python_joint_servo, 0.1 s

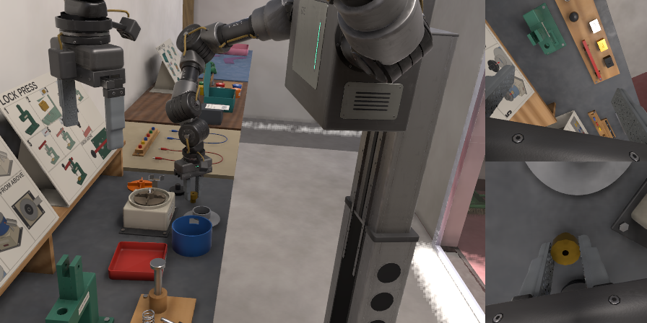R joints 69 38 -125 105 -46 -27 -150, 362 -290 35, -1 0 -100, 85 53 -1, 29. L joints 134 34 -137 100 -66 32 -173, 533 341 467, 0 0 -100, -64 77 0, 110. Torso joints 891. Base. Camera 410 965 685, -14 -91 -39, -99 13 7
right.servo_j([1.203, 0.668, -2.179, 1.839, -0.811, -0.477, -2.623])
right.gripper.move(0.029)
left.servo_j([2.338, 0.596, -2.391, 1.738, -1.147, 0.551, -3.013])
left.gripper.move(0.110)
torso.move(0.891)
base.move(0.000, 0.000, 0.000)

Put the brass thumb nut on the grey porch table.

right.servo_j([1.180, 0.662, -2.179, 1.807, -0.784, -0.478, -2.650])
right.gripper.move(0.023)
left.servo_j([2.338, 0.596, -2.391, 1.737, -1.147, 0.552, -3.014])
